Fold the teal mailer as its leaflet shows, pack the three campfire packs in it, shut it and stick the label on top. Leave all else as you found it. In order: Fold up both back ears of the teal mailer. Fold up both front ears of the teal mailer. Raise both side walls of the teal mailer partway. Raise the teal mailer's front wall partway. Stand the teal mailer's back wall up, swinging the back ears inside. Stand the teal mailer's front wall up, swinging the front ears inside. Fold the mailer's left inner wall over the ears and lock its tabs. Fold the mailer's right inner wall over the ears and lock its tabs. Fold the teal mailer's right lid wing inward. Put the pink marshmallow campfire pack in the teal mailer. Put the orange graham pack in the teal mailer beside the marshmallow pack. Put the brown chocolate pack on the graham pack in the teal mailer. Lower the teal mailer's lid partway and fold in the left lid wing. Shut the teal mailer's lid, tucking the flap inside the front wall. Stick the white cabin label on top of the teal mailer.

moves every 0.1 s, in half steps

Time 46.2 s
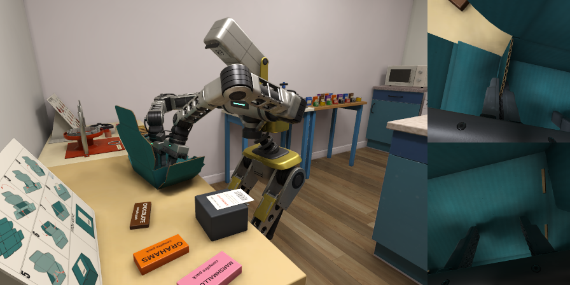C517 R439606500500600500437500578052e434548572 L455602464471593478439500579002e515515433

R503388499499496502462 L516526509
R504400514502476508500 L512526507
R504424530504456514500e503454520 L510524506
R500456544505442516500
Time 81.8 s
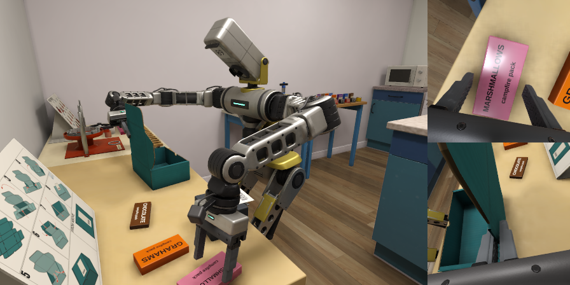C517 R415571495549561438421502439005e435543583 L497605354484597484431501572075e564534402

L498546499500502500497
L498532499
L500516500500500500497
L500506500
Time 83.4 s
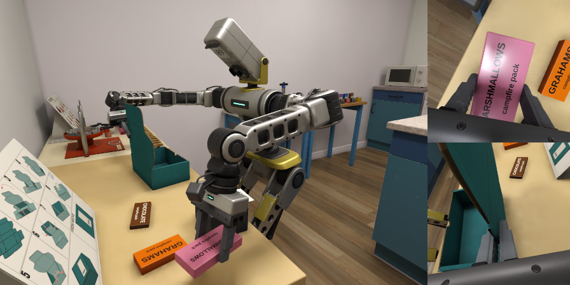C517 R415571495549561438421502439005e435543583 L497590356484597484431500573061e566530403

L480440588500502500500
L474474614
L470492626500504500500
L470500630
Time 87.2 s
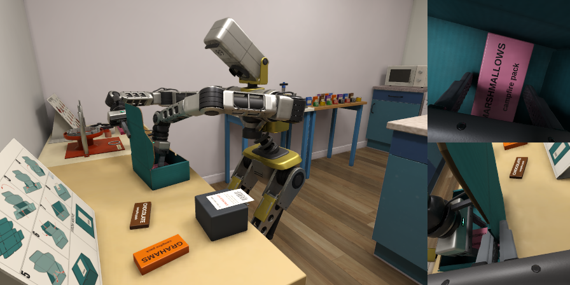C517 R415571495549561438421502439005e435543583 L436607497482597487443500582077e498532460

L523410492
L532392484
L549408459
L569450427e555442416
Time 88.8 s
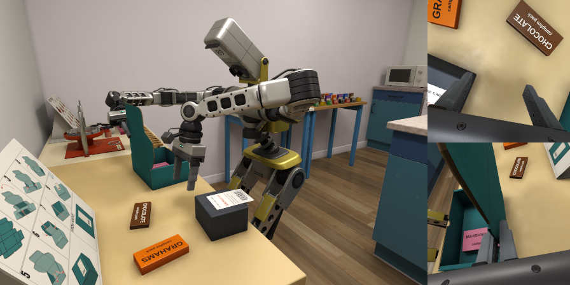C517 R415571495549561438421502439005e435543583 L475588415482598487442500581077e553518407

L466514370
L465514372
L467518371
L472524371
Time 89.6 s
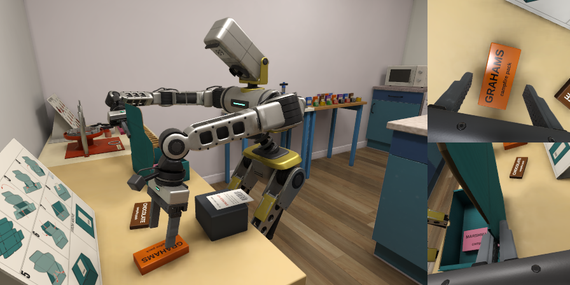C517 R415571495549561438421502439005e435543583 L468597372482597487441500581077e543532407

hold
hold
L497518501500500500497
L496536500
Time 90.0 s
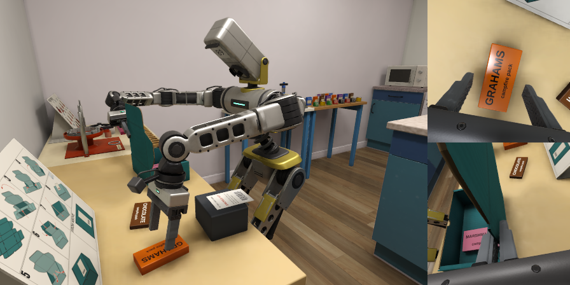C517 R415571495549561438421502439005e435543583 L468600372482597486441500581074e543533407

L496550500500500500497
L497552501e492518502
L500544500500500500497
L500532500
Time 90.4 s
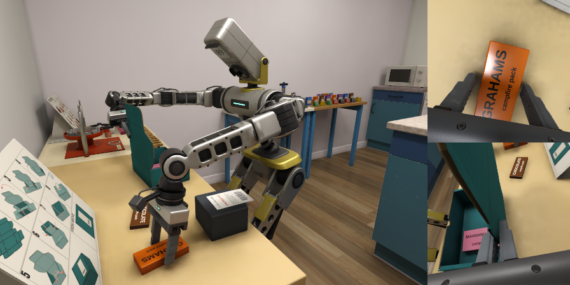C517 R415571495549561438421502439005e435543583 L467609372482597486441500581069e541537408

L500518500500500500497
hold
L500500500500500500497
hold
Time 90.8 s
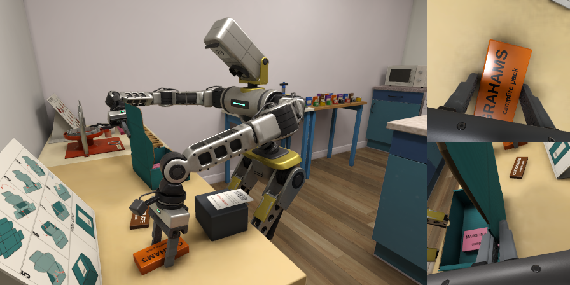C517 R415571495549561438421502439005e435543583 L467611372482597486441500581063e541538408

L498500499500500500497
hold
L500502500500500500497
L500502500
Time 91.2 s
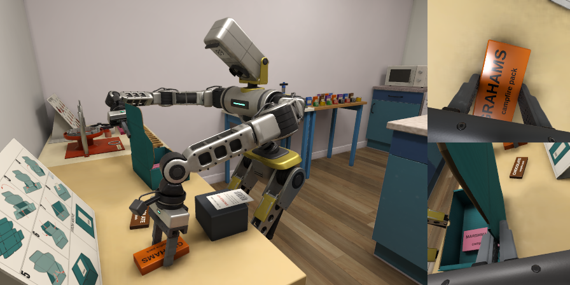C517 R415571495549561438421502439005e435543583 L467611372482597486441500581057e541538408

L500502500500500500497
hold
L500500500500500500497
hold
L500496500
L500474500
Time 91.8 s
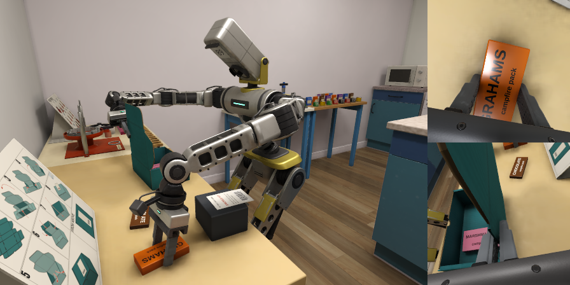C517 R415571495549561438421502439005e435543583 L467611372482597486441500581053e541538408

L498444499
L498410499
L501390507
L507402541
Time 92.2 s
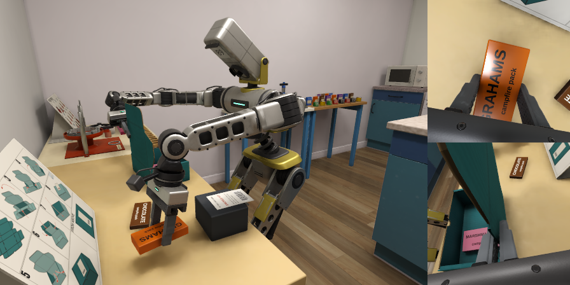C517 R415571495549561438421502439005e435543583 L467594372482597486441500581053e543531407

L513434579
L520470606e544460495
L522490619e538464498
L523500626501502498500
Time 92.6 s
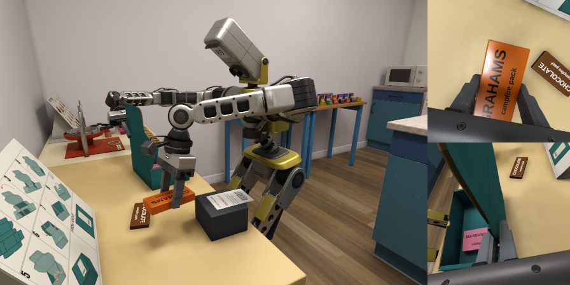C517 R415571495549561438421502439005e435543583 L471585392482597486441501581053e552522407

L524502628
L524504628
L523502626
L516500626e480474514
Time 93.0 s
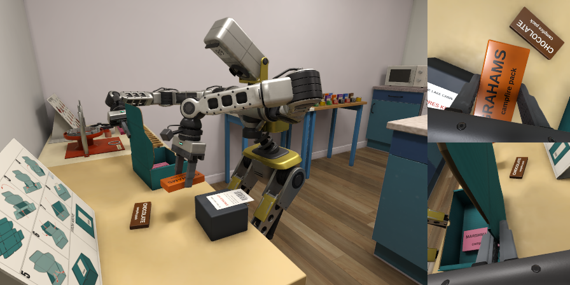C517 R415571495549561438421502439005e435543583 L476585419482597486442501581053e554517407

L506500627e459472523
L485502627502502501500e436474532
L467502624e415478544
L455500619501502498500e405482554
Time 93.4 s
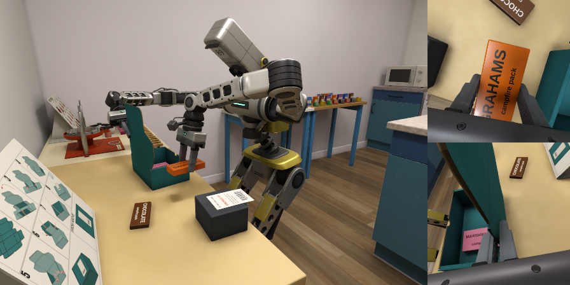C517 R415571495549561438421502439005e435543583 L474585446481597486442501582053e541512414

L448500616e404488563
L436502609e407496571
L423502599502502501500e410506578
L414504591
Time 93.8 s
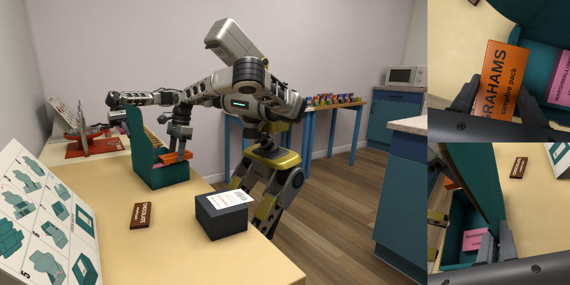C517 R415571495549561438421502439005e435543583 L461585469482598487443501582053e521511430

L415516581
L437556547
L464596512
L483602493
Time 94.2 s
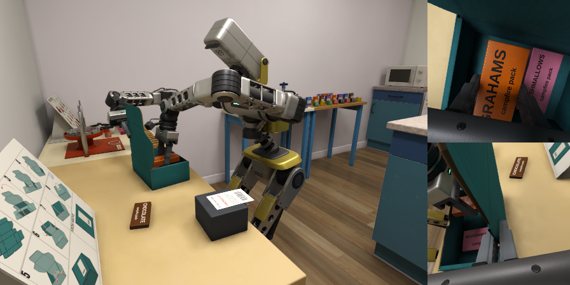C517 R415571495549561438421502439005e435543583 L447597480482598487443501582053e508520442

L494584494
L500556496
L501534498
L501514498
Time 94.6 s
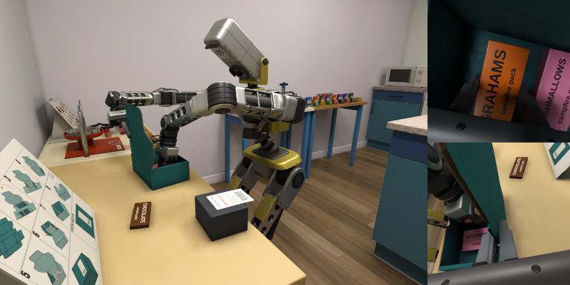C517 R415571495549561438421502439005e435543583 L447610480482598487443500582053e505527442

hold
hold
L499502497500500500518
hold
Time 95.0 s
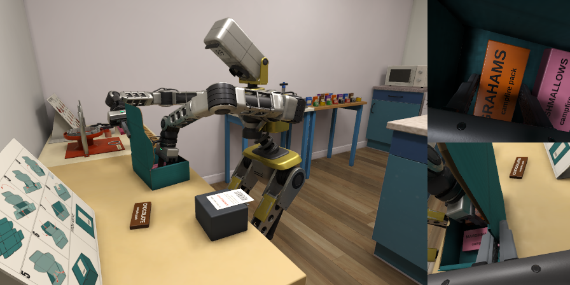C517 R415571495549561438421502439005e435543583 L447610480482597487443500582072e505528442

L498500499
hold
hold
L500498500
L503476502
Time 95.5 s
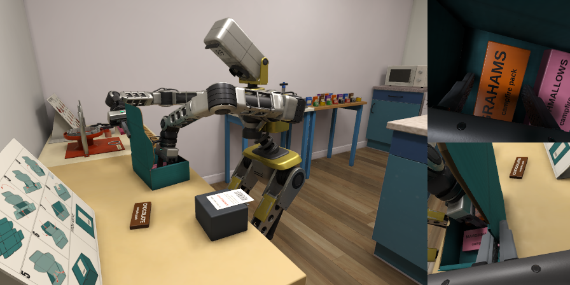C517 R415571495549561438421502439005e435543583 L447610479482597487443500582071e505527442

L507440504e512456500
L515408502e523440492
L526392494502500497500e534438480
L544408467505500491500
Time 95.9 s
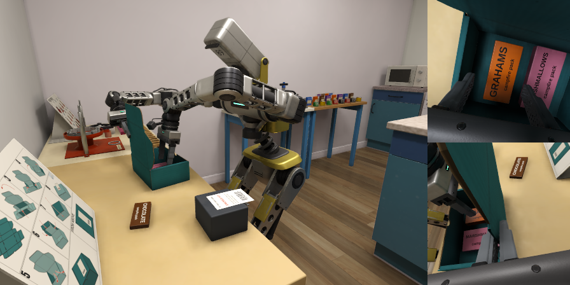C517 R415571495549561438421502439005e435543583 L451590479483598488443500582071e510517440

L565446431509500484500
L578480404514500480500
L582496392514500480500
L575500388510496483500
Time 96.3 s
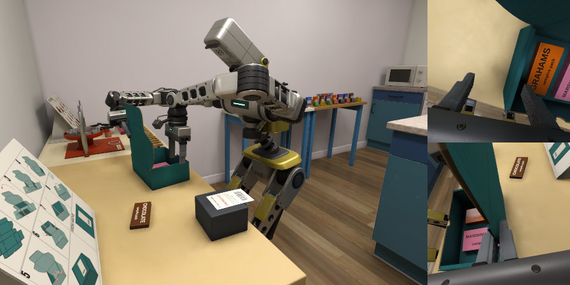C517 R415571495549561438421502439005e435543583 L467585459495600497443500582071e526515423

L563502381506492490500e583510439
L549506376503486495500e581510450
L537506374501480498500e571514460
L503510377499468497500
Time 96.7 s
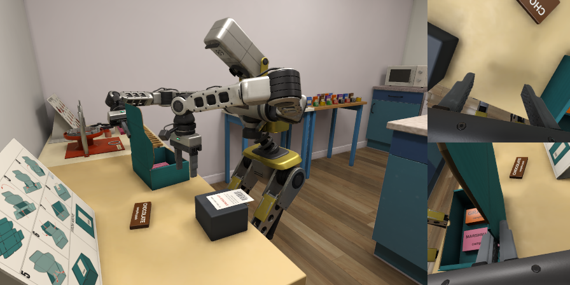C517 R415571495549561438421502439005e435543583 L477586433498600499434500575071e543517411

L456518390499450497500
L419528408498436499500
L402532426498426499500
L400534453498418499500
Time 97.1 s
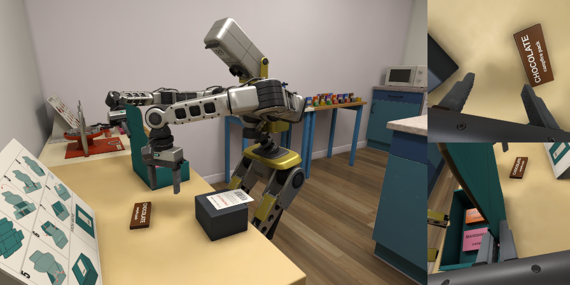C517 R415571495549561438421502439005e435543583 L460591414501600499406501535071e534524414

L404536482497414501500
L417532504499422502500
L437526510499438502500
L459518511499460502500
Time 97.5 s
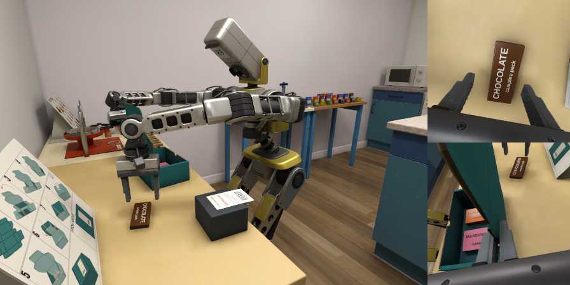C517 R415571495549561438421502439005e435543583 L445597414501600499401501485071e516532426

L480510507
L493502501499496502500
L498500499
hold
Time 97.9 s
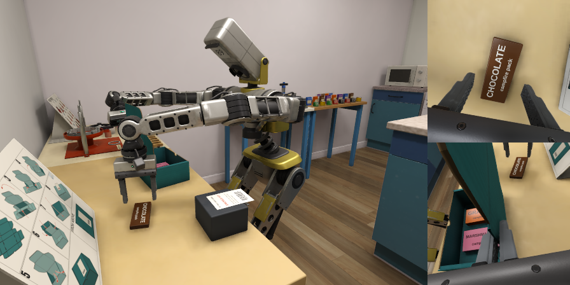C517 R415571495549561438421502439005e435543583 L444598414501600499402501481071e514534428

hold
L500516500500500500497
L500534500500502500496
L500550500
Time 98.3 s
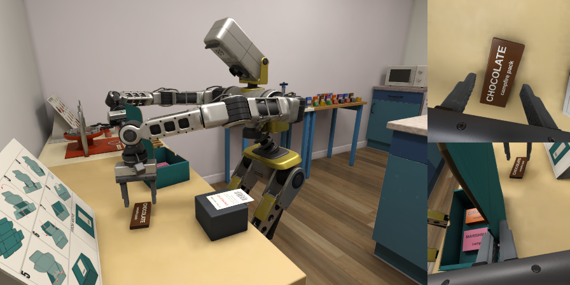C517 R415571495549561438421502439005e435543583 L444601414501600499402500481067e514535428

L500554500500500500497
L500546500
L499534502500500500497
L499518502
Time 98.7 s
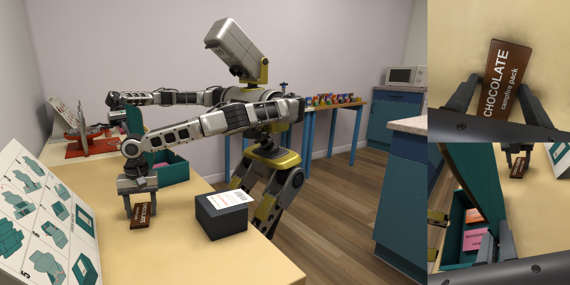C517 R415571495549561438421502439005e435543583 L444611414501600499402501481061e513541428

L500506500500500500497
hold
L500500500500500500497
hold
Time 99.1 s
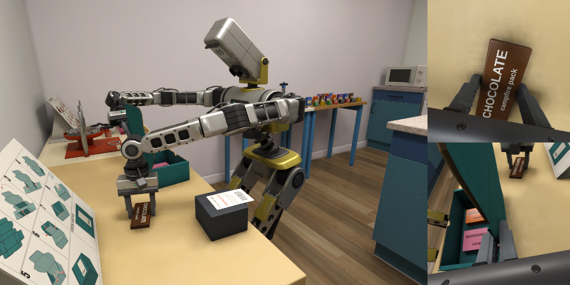C517 R415571495549561438421502439005e435543583 L444611414501600499402501481055e513541428

L498502499500500500497
hold
L500502500500500500497
hold
hold
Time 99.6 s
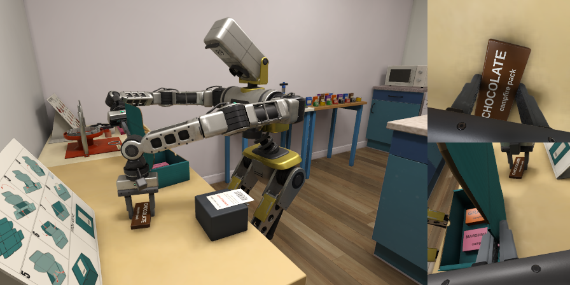C517 R415571495549561438421502439005e435543583 L444611414501600499402501481052e513541428

L500474500
L503446499500506500500e510458494
L525422493499528502500e534436469
L551418487500552500500
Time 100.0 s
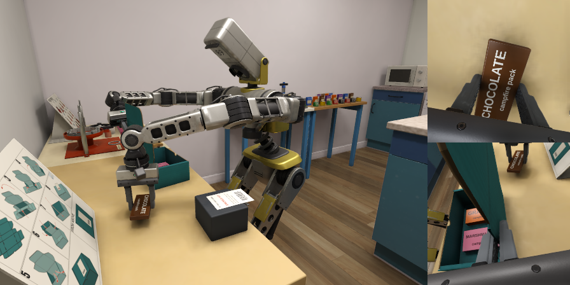C517 R415571495549561438421502439005e435543583 L446602414500600498401500490052e516534426

L569428488500570500500
L577446498500578500500
L586460530501576498500
L589468562501570498500
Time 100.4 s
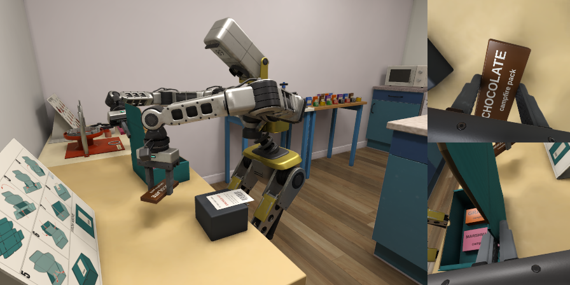C517 R415571495549561438421502439005e435543583 L462590415499600498409500541052e534523414

L584474587500564500500e571466476
L574478597500556500500
L535486609501544498500
L493492618501530498500
